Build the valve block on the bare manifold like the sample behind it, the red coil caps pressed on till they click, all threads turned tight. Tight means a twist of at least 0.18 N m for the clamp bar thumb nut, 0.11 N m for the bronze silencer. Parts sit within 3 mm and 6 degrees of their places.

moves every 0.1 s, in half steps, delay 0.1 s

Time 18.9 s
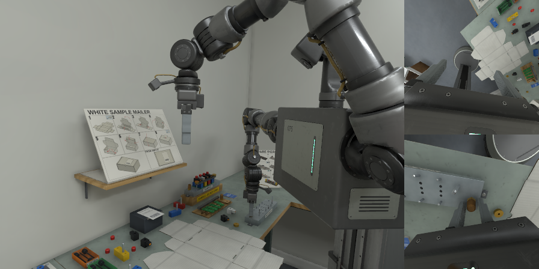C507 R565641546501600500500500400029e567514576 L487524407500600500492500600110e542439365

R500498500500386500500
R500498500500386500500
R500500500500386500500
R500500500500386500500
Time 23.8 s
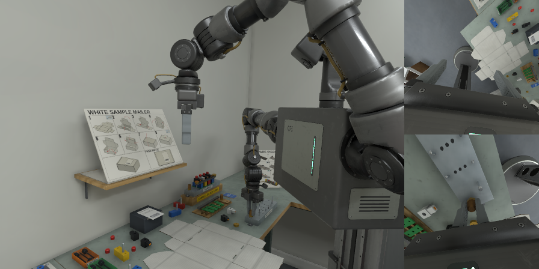C507 R565641547501600500549500413018e566514576 L487524407500600500492500600110e542439365

R498500499500614500500
R498500499500614500500
R498500499502616501500
R500500500502614501500
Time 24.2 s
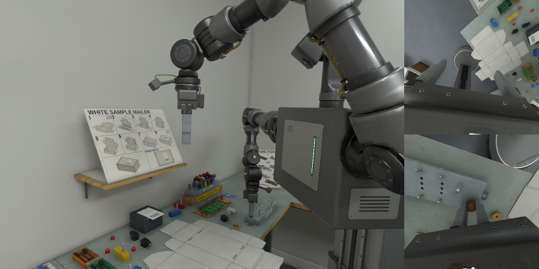C507 R565641547501600500468500405018e567514576 L487524407500600500492500600110e542439365

R500500500502614501500
R500500500500608500500
R500500500500568500500
hold
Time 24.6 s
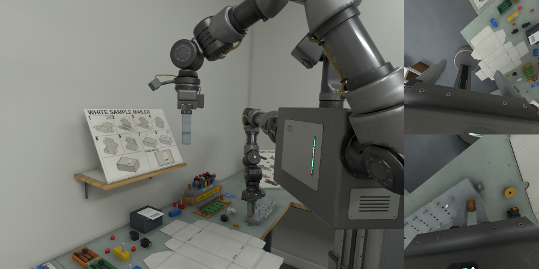C507 R565641547500600499411500454018e567514576 L487524407500600500492500600110e542439365

R500500500500504500500
hold
hold
R500500500500454500511e506502501
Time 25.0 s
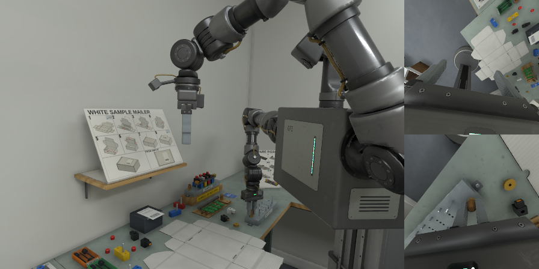C507 R565641547500600499409500459018e567514576 L487524407500600500492500600110e542439365

R500500500500408500500
R498500499500388500500
R501500498500386500500
R501500498500386500500
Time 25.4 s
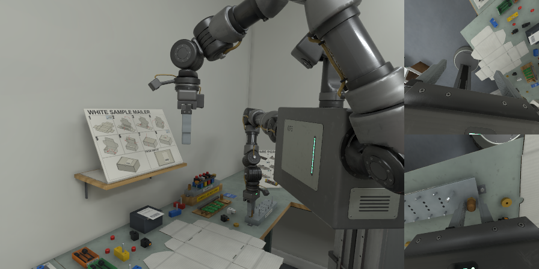C507 R565641547501600500460500409029e567514577 L487524407500600500492500600110e542439365

R500500500500386500500
R500500500500384500500
R500500500500384500500
R500500500500386500500
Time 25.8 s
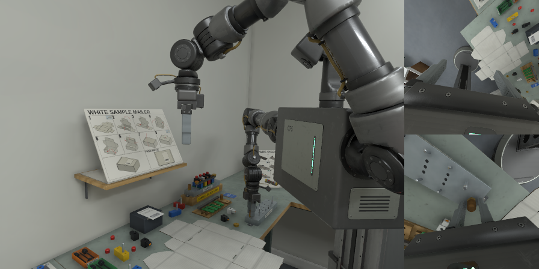C507 R565641546501600500540500408029e567515577 L487524407500600500492500600110e542439365

R500500500500386500500
R500498500500386500500
R502498501500386500500
R502500501500386500500
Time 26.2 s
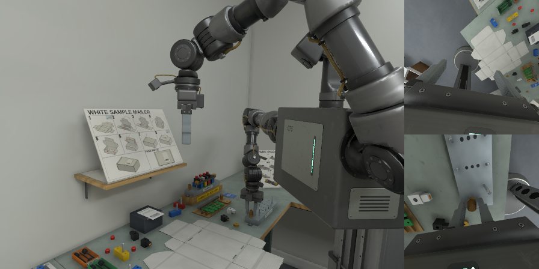C507 R565641547501600500595499468029e567514576 L487524407500600500492500600110e542439365

R500500500500386500500
R499500497498386499500
R501500498498386499500
R500500500499386502500
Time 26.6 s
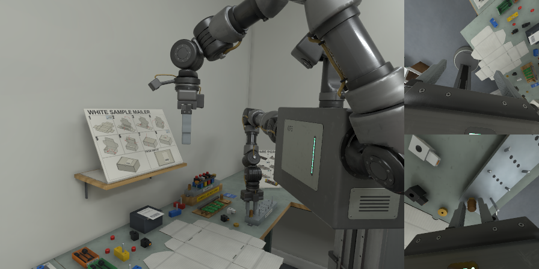C507 R565641546501600500588499547029e567514576 L487524407500600500492500600110e542439365

R500500500499386502500
R500498500500386500500
R500498500500384500500
R500500500500386500500
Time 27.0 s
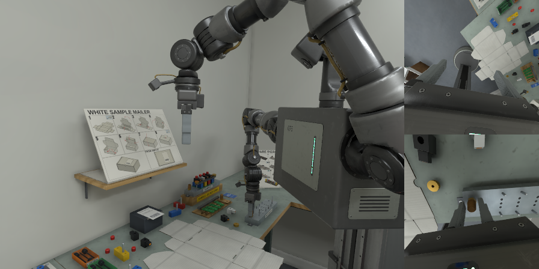C507 R565641547501600500525500597029e566514576 L487524407500600500492500600110e542439365

R500500500500386500500
R501500498500386500500
R501500498498386499500
R500500500498386499500
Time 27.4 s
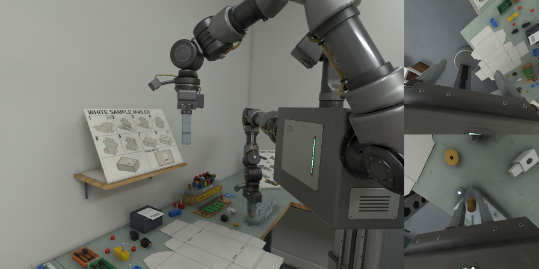C507 R565641546501600500445500584029e566514576 L487524407500600500492500600110e542439365

R500500500500386500500
R500500500499384502500
R501500498498392499483
R500498500500432500500
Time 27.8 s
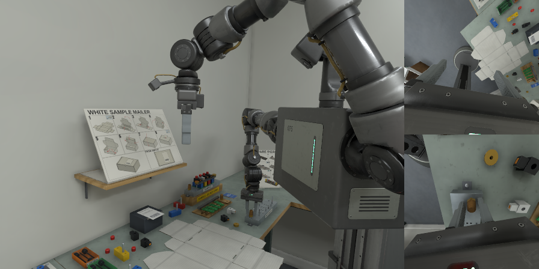C507 R565641547501600500402501518029e566514576 L487524407500600500492500600110e542439365

R500498500500474500500
R500500500
R500500500500500500500
hold
R500500500500508500500
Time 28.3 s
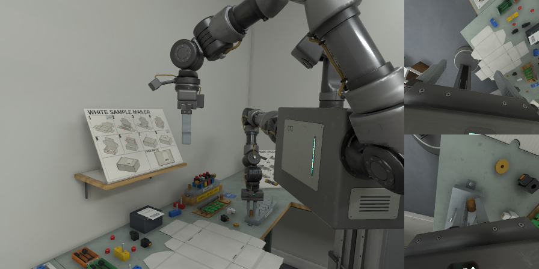C507 R565641546500600500400500506018e566514576 L487524407500600500492500600110e542439365

R500500500500546500500
R500500500500588500500
R500500500500610500500
R500500500500614500500
